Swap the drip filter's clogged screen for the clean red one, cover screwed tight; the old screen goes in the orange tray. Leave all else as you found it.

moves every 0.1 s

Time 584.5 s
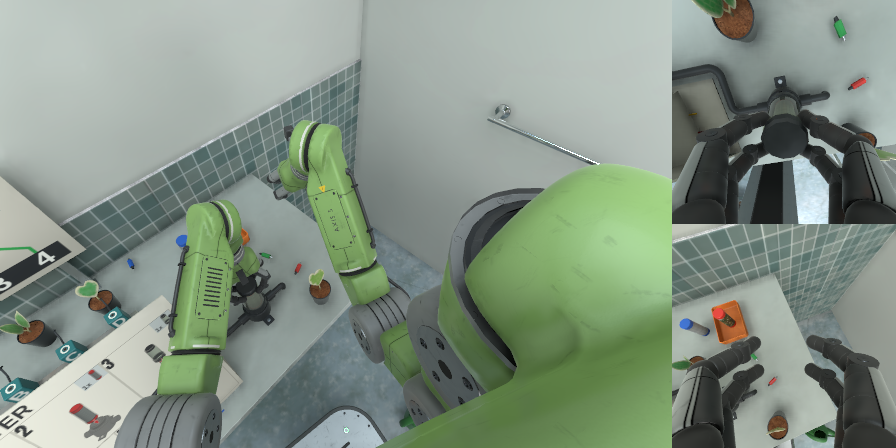C554 R477633378474582550589500546050t519467647i518533647m482533647r482467647e521627291 L449670329501600500582500558030t522522645i518476646m482481645r482521645e452615252

L499499500500501500500i501535483m501529485r501468484
L499499500500507500500i501535483m501529486r501468484
L499499500500512501500i501535483m501528486r501468484
L500499500500509501500i502536483m502529486r502468484
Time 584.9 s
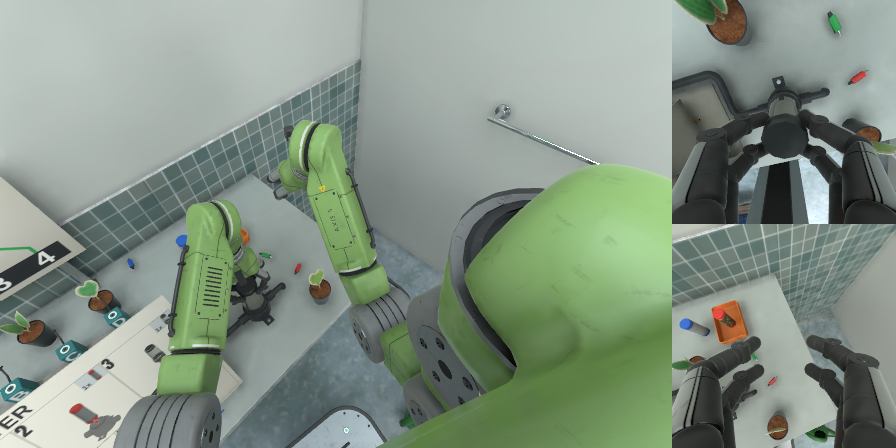C554 R477633378474582550589500546050t519467647i518533647m482533647r482467647e521627291 L449670328500600500586500550030t522522645i518476646m482481645r482521645e452614252

Li502536483m502528486r502468484
Li502536483m502529485r502468484
L499499500501504500500t495478490i502536483m502529485r502468484
Li502536483m502529485r502468484
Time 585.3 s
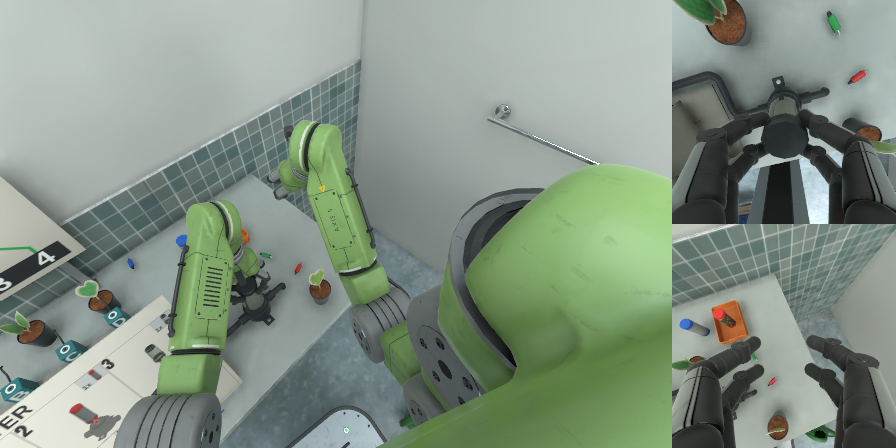C554 R477633378474582550589500546050t519467647i518533647m482533647r482467647e521627291 L449670328501600500586499550030t522522645i518476646m482481645r482521645e452614252

Li502536482m502528485r502468483
Lt497482493i502528489m502522490r502475489
Lt499494498i501510497m501508497r501491497
L500498500500504501500t500501500i500500501m500499500r500501500
